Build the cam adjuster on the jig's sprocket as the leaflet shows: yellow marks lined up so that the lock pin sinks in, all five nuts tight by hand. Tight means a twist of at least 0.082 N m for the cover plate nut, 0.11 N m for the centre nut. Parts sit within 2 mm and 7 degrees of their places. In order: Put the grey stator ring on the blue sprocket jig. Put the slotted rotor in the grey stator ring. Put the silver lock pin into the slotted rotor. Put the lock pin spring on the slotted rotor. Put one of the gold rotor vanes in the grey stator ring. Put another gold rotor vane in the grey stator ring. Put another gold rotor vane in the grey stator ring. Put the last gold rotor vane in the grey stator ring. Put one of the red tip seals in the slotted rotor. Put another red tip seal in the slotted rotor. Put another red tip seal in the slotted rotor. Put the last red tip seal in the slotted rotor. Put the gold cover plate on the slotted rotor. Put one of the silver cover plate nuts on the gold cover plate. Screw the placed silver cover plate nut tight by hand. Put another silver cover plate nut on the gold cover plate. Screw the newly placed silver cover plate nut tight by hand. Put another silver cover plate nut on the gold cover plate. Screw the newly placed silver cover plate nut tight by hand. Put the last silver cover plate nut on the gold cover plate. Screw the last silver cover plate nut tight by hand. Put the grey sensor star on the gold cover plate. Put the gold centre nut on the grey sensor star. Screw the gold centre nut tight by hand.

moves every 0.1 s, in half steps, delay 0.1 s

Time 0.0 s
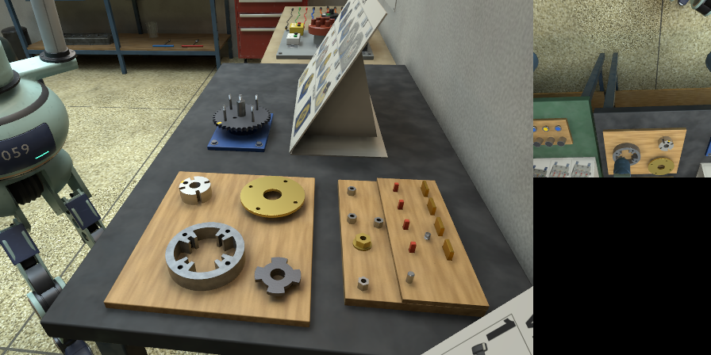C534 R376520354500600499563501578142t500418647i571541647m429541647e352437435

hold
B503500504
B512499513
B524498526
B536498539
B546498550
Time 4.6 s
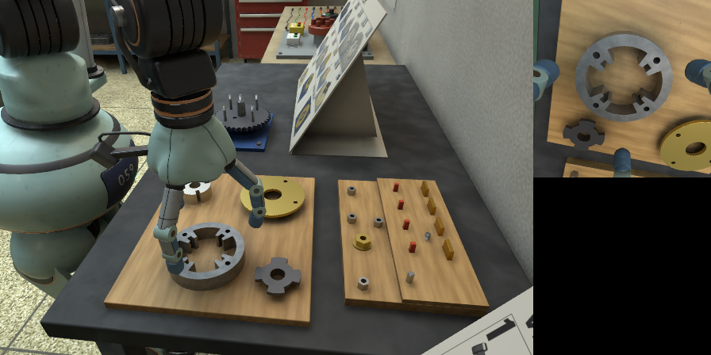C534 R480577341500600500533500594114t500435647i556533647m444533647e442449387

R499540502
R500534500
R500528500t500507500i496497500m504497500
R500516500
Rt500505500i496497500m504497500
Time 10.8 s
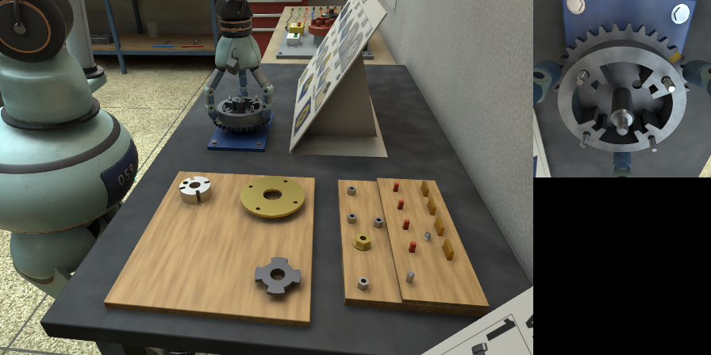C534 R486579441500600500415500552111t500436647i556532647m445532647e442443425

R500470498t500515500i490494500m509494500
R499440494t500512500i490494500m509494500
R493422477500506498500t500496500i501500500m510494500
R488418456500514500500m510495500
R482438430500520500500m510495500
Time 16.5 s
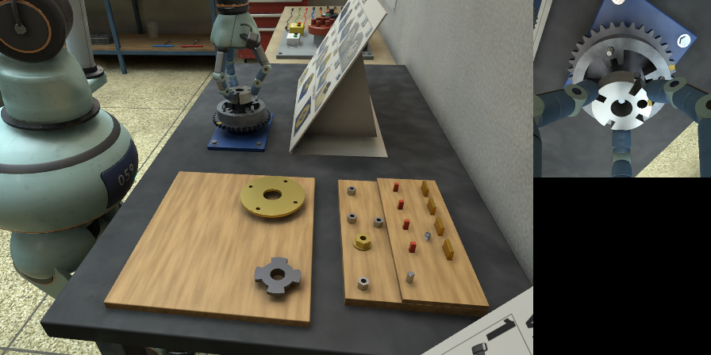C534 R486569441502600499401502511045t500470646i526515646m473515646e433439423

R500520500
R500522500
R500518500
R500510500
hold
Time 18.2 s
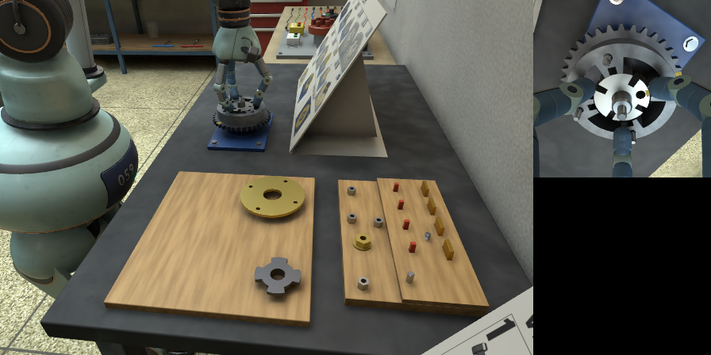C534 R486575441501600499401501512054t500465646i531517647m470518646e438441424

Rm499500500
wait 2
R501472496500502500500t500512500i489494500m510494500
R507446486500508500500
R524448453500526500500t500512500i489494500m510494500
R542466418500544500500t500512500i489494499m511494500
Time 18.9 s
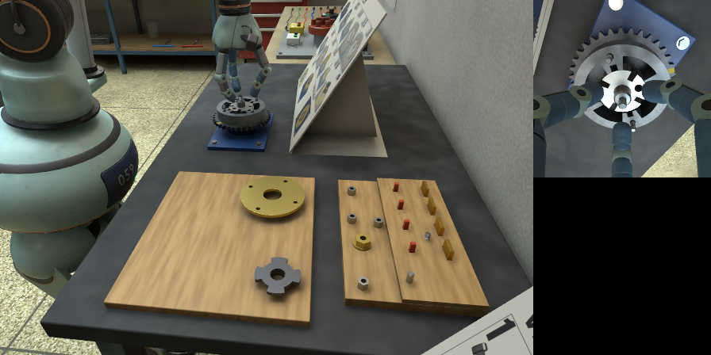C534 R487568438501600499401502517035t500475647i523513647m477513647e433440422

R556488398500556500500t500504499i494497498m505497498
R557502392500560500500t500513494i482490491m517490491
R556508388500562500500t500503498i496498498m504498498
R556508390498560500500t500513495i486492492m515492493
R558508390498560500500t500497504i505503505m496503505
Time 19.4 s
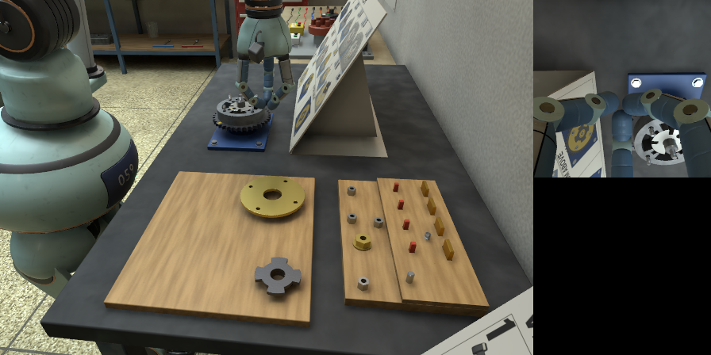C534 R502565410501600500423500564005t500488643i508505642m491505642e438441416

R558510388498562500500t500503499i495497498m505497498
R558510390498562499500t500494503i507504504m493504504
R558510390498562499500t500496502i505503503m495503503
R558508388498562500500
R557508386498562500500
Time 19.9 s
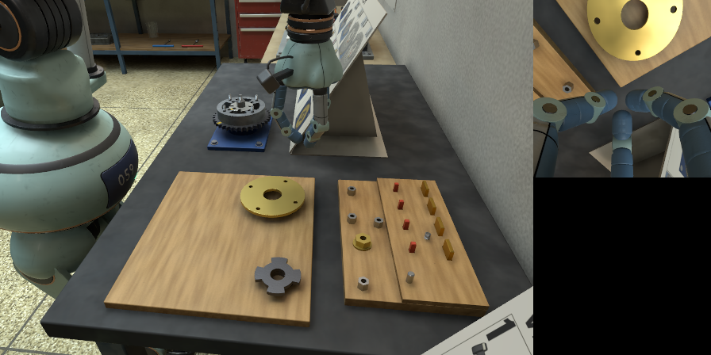C534 R517567381500600500471500596012t500486646i512507646m488507646e452450405

R558510388498560499500
R558510390498560499500
R556508390500560500500
R556508390500562500500
R556510390498560499500
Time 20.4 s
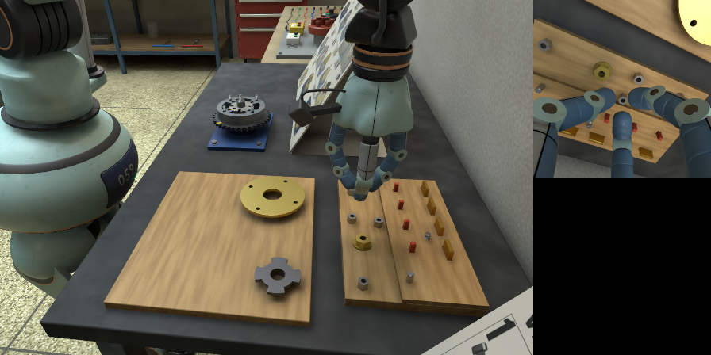C534 R533569350500600501527499596014t500485647i513507647m487508647e465464389

R554514397498556499500
R543530420498544499500
R527542450498526499500
R513534476498514499500
R504516493
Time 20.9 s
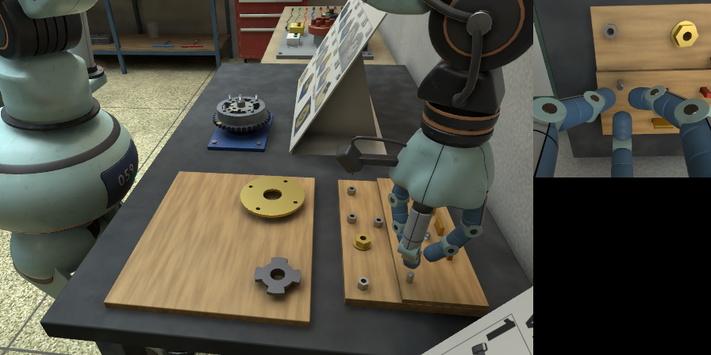C534 R544576329500600500562500578014t500485647i513507647m487508647e474486375

R500504500500500500500
R500502502
hold
hold
R498504500500530500500
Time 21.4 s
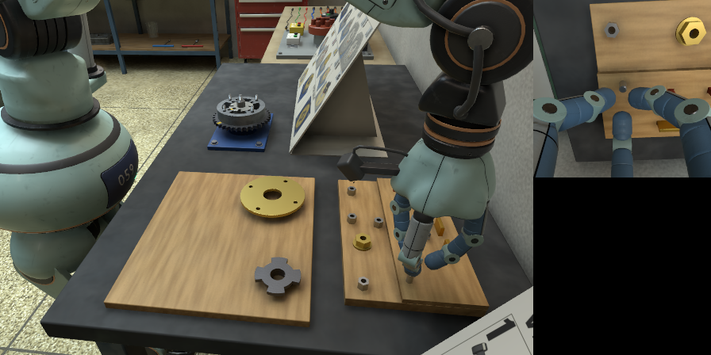C534 R544578329500600500563500578014t500485647i513507647m487508647e475488374

R498512500500562500500
R498518500498572500500
R499518502498562500500
R499520502500538500500
R498522500t500505500i495497500m504497500
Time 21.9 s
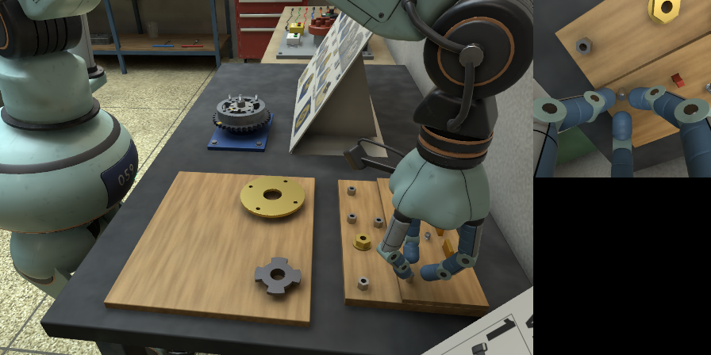C534 R543582330500600500593500536014t500485647i513507647m487508647e476489374

R500516500
R500506500t500505500i495497500m505497500
Rt500505500i495497500m505497500
Rt500502499i497498498m503499498
Rt500502498i496498497m503498497
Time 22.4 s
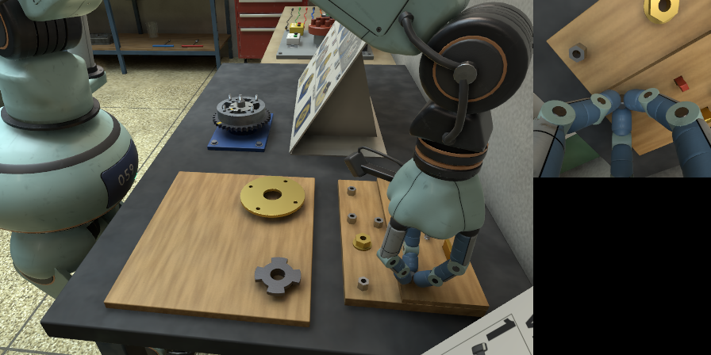C534 R543584329500600500593500536005t500490648i509505648m490505648e476490374

R500498500
R500484500
R497468505i497499499m503499499
R485456524500498500500
R473452550500496500500
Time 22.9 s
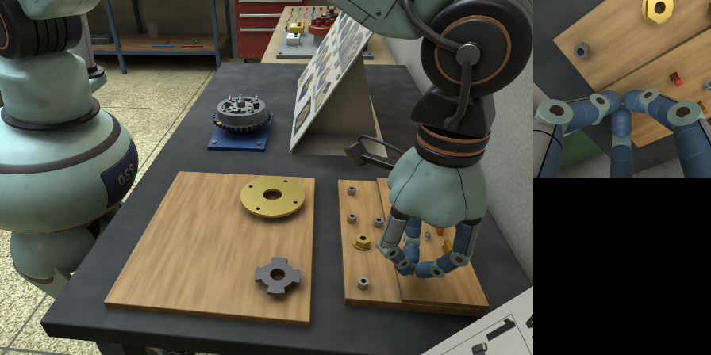C534 R543579330500600500593500536005t500490646i509505647m490505647e475488375

R457464580500494500500
R444478603500492500500
R436488614500490500500
R436490614500490502500
R438490613500492502500
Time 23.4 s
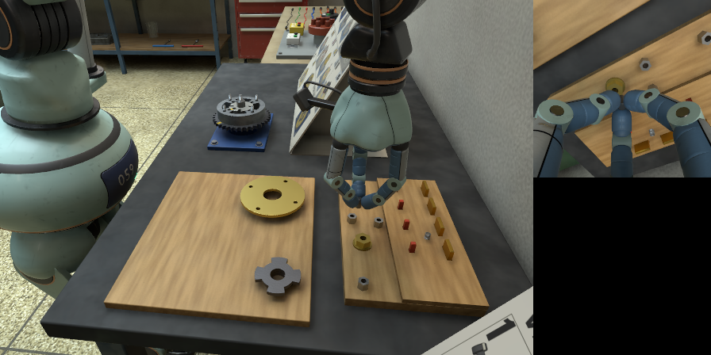C534 R529572355501600499590500543005t500490646i509505647m490505647e465465388

R440490611502492501500
R436492614502490501500
R438492611500490502500i497497498
R438490613500492502500
R440490611502492501500
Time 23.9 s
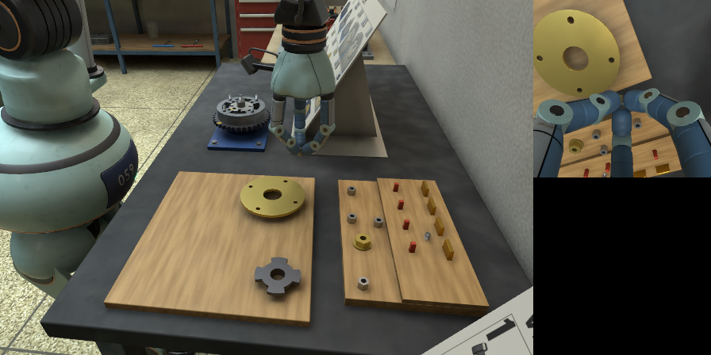C534 R511570388501600499586500551005t500490646i509505647m490505647e450448407

R438492611502490501500
R438492611500490502500
R438490613500490502500
R438490613502490501500
R439492609502492501500
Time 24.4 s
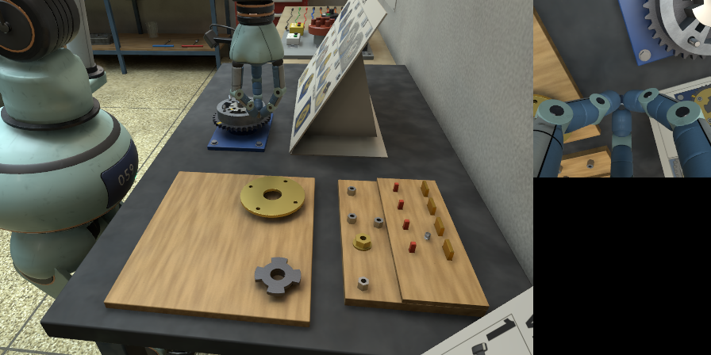C534 R493567418500600499581500558005t500490646i509505647m490505647e435440417

R443498606502492501500
R456516582502494500500
R469532559502496500500
R486530530502498501500
R498516511
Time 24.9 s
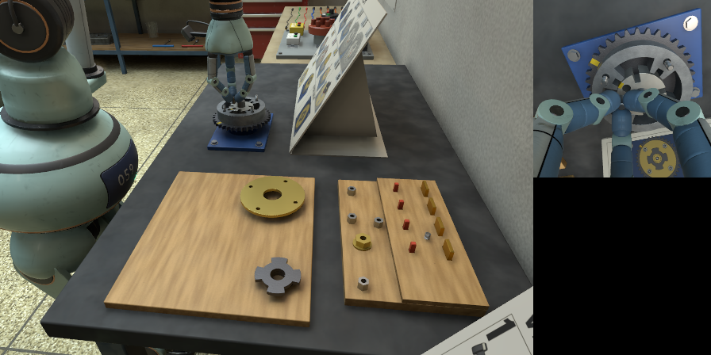C534 R483571437501600499578500562005t500490646i509505647m490505647e432439421

hold
hold
hold
R502504500
R502508500500498500500
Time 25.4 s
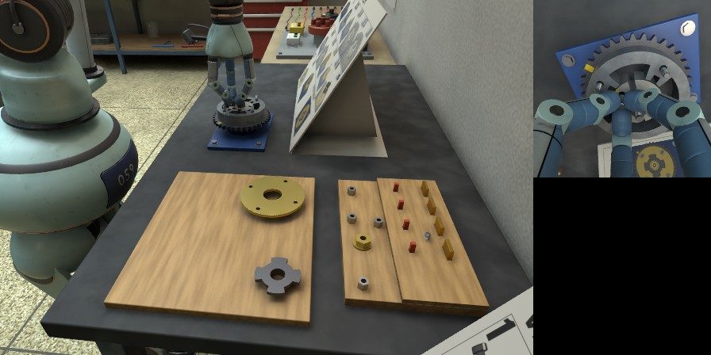C534 R483573438500600500578500562005t500490646i509505647m490505647e434440422

R502510500
R500508500i497499498m503498498
hold
R500502500
hold
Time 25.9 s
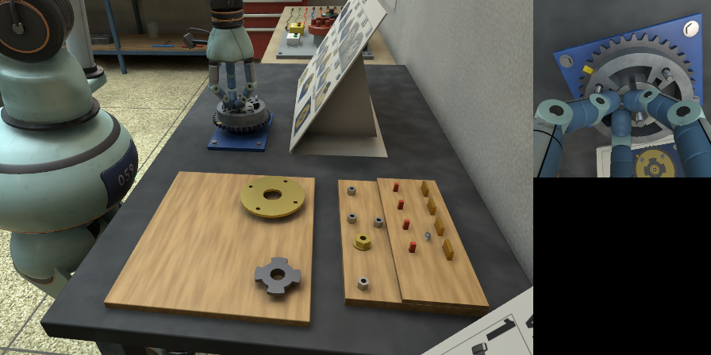C534 R483574438500600500578500563005t500489646i509504646m490505646e435440422

hold
Rt500501500i497500499m502499499
Ri499500500m501500500
Rt500499500i501501500m499501500
Rt500497500i503501500m497501500
hold
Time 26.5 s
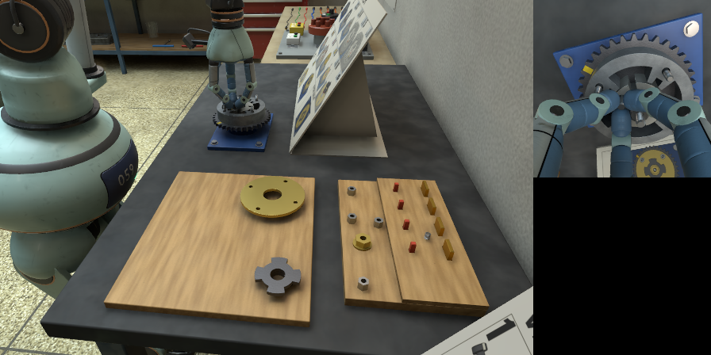C534 R483574438500600500578500563006t500489647i510505647m490505647e436440422

Rt500498500
R500496498t500497500i501502500m499501500
R503472495i501502500
R511450485t500497501
R537458454500498500500m500501500
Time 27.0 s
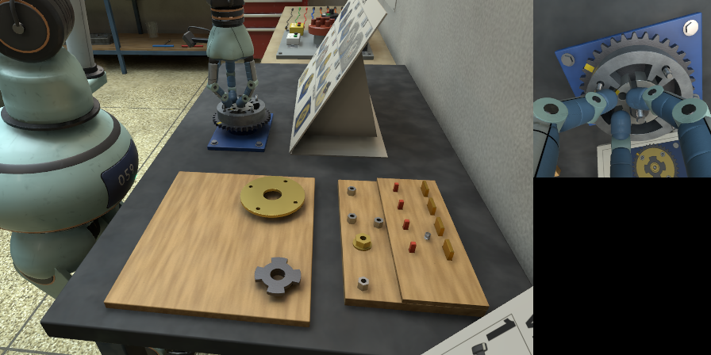C534 R483572437500600500578500563012t500486646i512506646m487506646e434440422

R562480424
R579496406500496500500
R580504403t500501500
R580508401498496500500i500501500
R580510401498496500500
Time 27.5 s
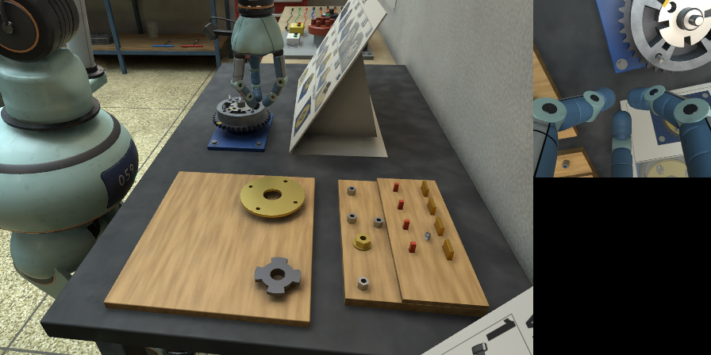C534 R499566418500600501576499565013t500485647i513507646m487507646e438441417

R580510401498496499500
R579510399500496498500
R580510401500496498500
R580510401498496499500
R580510401498496499500
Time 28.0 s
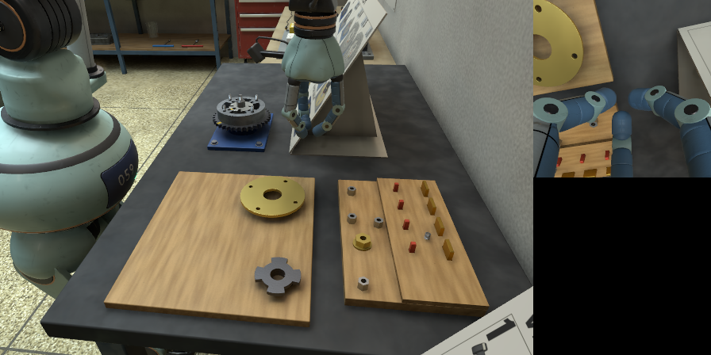C534 R520569391500600501574500567013t500485647i513508646m487507646e455451407

R582510401498496499500
R581510399500496498500
R582510401500496498500
R580512403498496499500
R577516406498496499500
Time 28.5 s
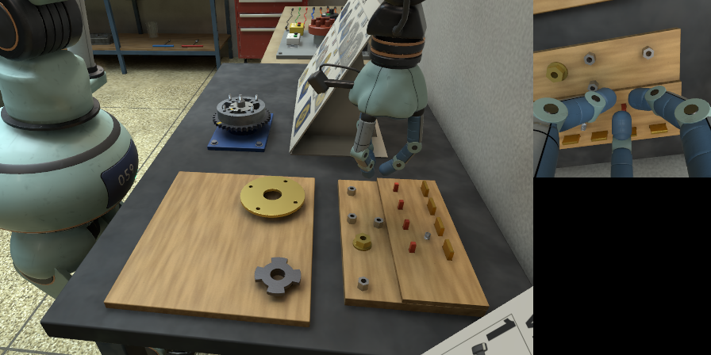C534 R542571365500600501571500570013t500485647i513508646m487507646e470468393

R559530427
R538542452500498498500
R519534477
R507518494
R502506500
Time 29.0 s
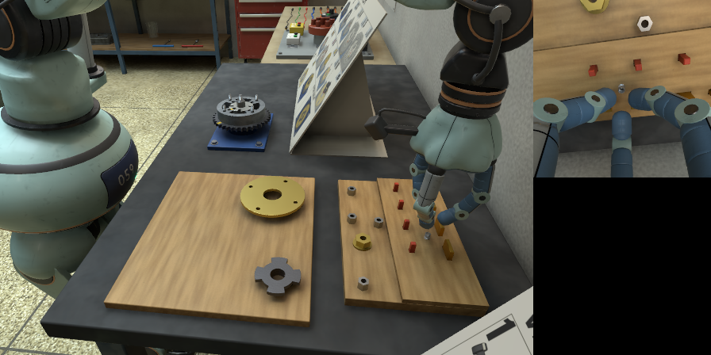C534 R555578348500600501569500572013t500485647i513508646m487507646e480489383

hold
R500500500
hold
R500502500
R500512500
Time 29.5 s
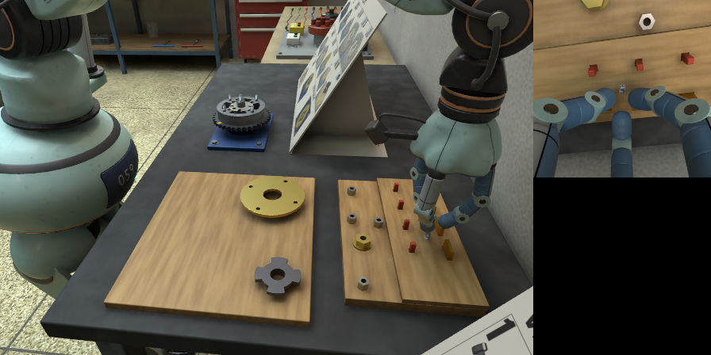C534 R555579348500600500570500572013t500485647i513508646m487507646e480489383

R500524502
R500528502
R500526500t500506500i496497500m504498500
R500514500
Rt500506500i496497500m504498500
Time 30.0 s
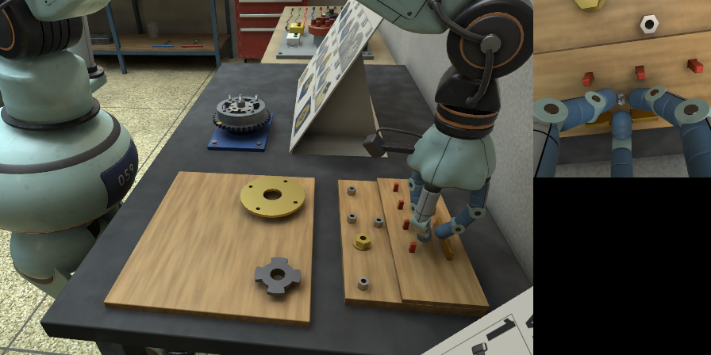C534 R555584348500600500570500572011t500487647i512507647m488507647e481492383

Rt500506500i495497500m505498500
Rt500502499i497499499m503499499
hold
R500500500t500501498
R500486500
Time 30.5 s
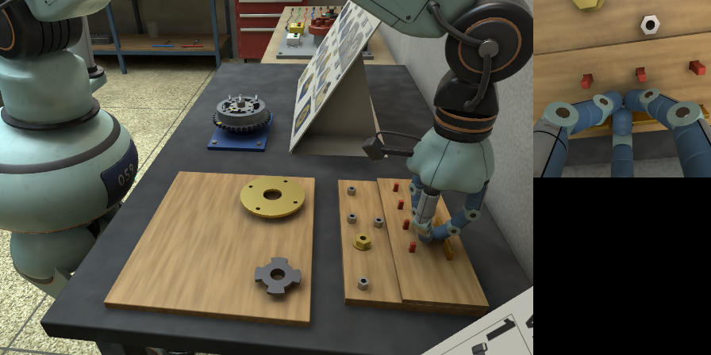C534 R555585348500600500570500572004t500491647i509506647m491506647e481492383

R497470503
R485456516
R469452536
R451462563500502500500
R432474586500504502500
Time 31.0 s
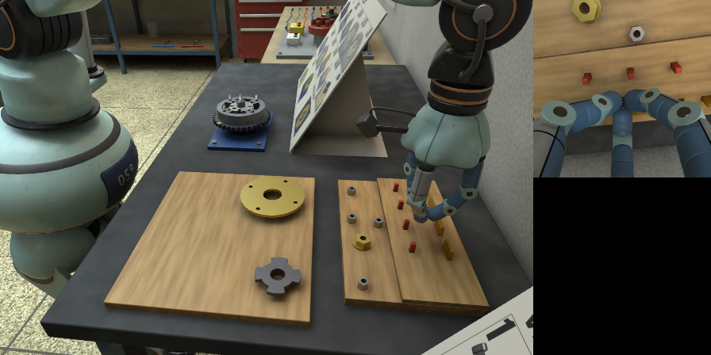C534 R552577352501600500570500572004t500491647i509506647m491506647e478483386

R424484596500504502500
R422488598500504502500
R424488596500504502500
R423488594500504502500
R423488594500504502500
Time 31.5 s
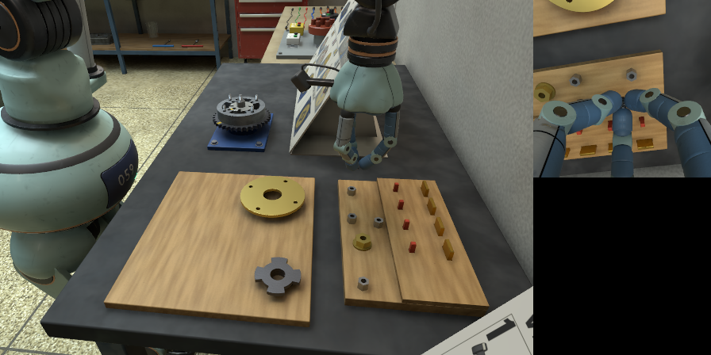C534 R532572376500600500572500569004t500491647i509506647m491506647e464460400

R422488598500504502500
R426488595500504502500
R424488596502504501500
R424488596502504500500
R425488593500504500500
